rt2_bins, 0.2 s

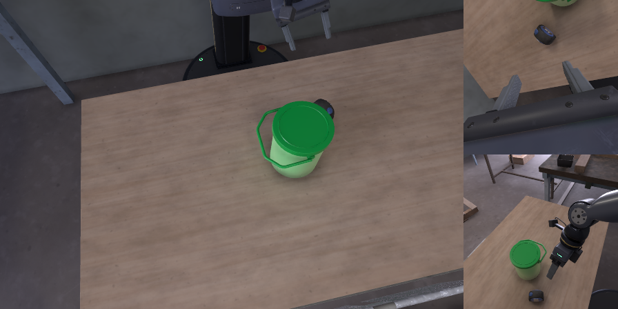R 474 71 268, 17 35 -92, -14 -92 -37, 71. Camera 991 -203 807, -44 6 -90, 21 98 -3

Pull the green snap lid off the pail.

0 138 101 114 162 115 111 125
